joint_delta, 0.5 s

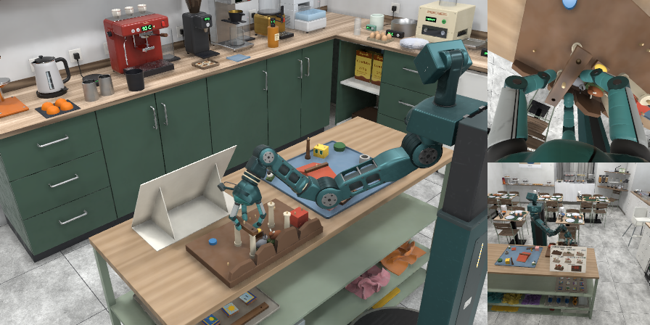R joints -54 59 77 24 -96 156, 389 506 144, 0 7 -100, -1 -100 -7, 45, tips 0 -32 153, 26 15 152, -26 15 152. Torso joints 542. Base. Camera -636 1324 1111, 68 -54 -49, -64 -77 -4

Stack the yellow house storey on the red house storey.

R530577468518456501501t500500500i501500501m499500501
